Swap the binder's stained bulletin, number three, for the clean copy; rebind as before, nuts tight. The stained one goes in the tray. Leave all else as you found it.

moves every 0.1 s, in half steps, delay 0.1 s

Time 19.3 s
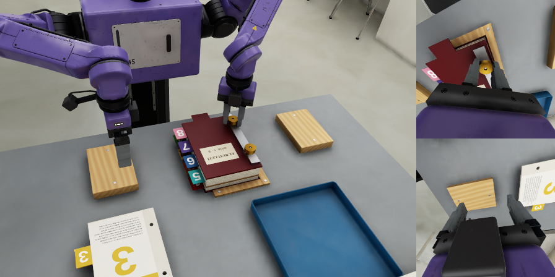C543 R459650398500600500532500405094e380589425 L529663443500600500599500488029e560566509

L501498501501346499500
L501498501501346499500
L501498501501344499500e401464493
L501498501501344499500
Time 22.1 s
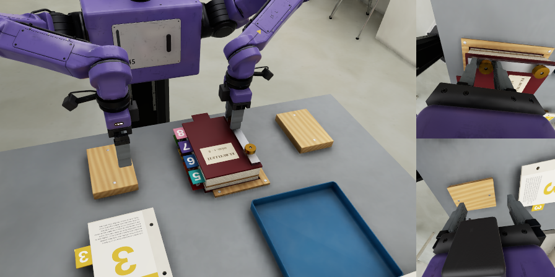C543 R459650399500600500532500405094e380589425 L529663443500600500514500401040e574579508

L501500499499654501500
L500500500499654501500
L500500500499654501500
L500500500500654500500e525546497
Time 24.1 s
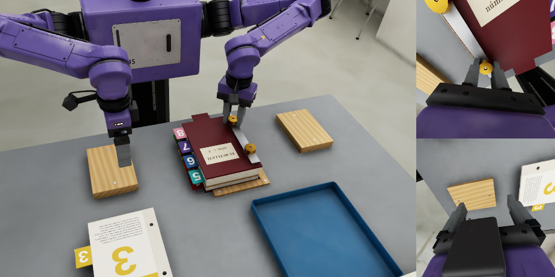C543 R459650399500600500532500405094e380589425 L529663443500600500404500529028e584598506

L500498500500344500500e485462505
L500498500500344500500
L500498500500344500500
L500498500500344500500
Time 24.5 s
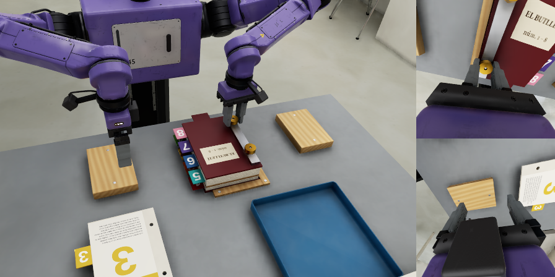C543 R459650399500600500532500405094e380589425 L529663443500600500414500449028e582593506

L500498500500344500500e473452505
L500498500501344499500
L500498500501344499500
L500498500501344499500e460446504
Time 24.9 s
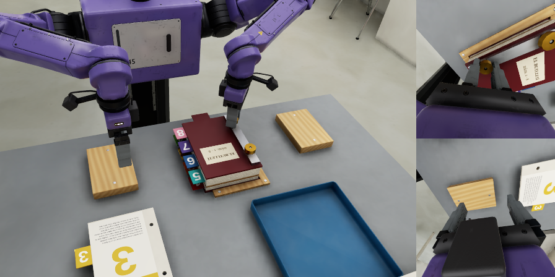C543 R459650399500600500532500405094e380589425 L529663443500600499480499402028e578585507

L500498500501344499500
L501498501501344499500
L501498501500344500500e443438504
L501498501500346500500
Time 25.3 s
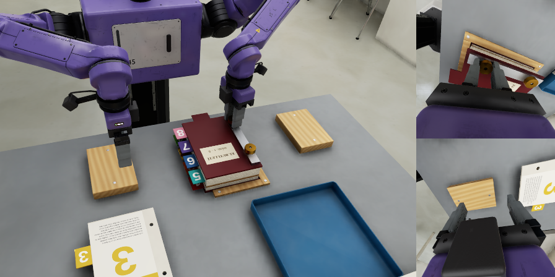C543 R459650399500600500532500405094e380589425 L529663443500600500559500419028e571576508

L501498501500346500500
L501498501500344500500e424440501
L500498500500344500500
L500498500501344499500
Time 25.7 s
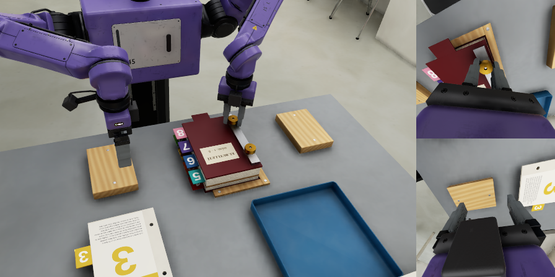C543 R459650398500600500532500405094e380589425 L529663443500600499599500488028e561566509

L500498500501344499500e407452496
L500498500501344499500
L500498500501346499500
L500498500501346499500
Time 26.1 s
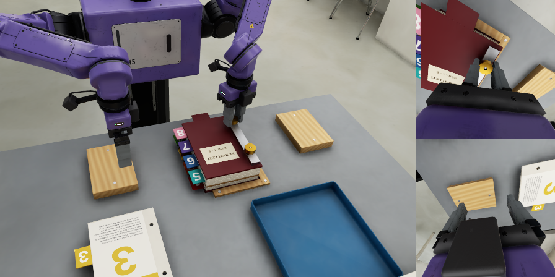C543 R459650398500600500532500405094e380589425 L529663443499600500576500566028e547559508

L500498500501352499500e404474491
L500498500500390497500
hold
hold
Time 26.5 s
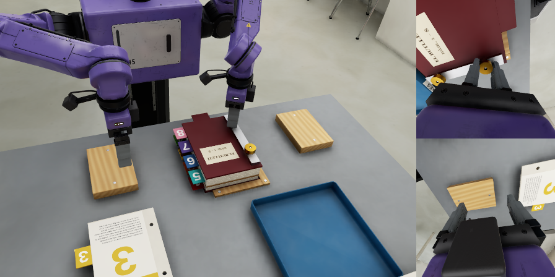C543 R459650398500600500532500405094e380589425 L529663443500600500514500599028e533554507

L500498500500490500500
hold
hold
L500498500500546500512
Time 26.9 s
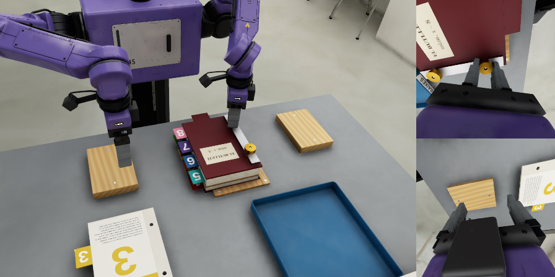C543 R459650399500600500532500405094e380589425 L529663443500600500506500600028e530554507

L500498500500592500500
L500498500500632500500e589522508
L500498500500648500500
L500498500501654501500
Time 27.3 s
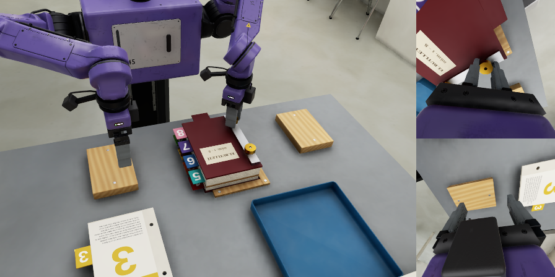C543 R459650398500600500532500405094e380589425 L529663443501600500550500587028e536555508

L500500500501654501500
L500502500501654501500e601550505
L500500500499654501500
L500500500499654501500
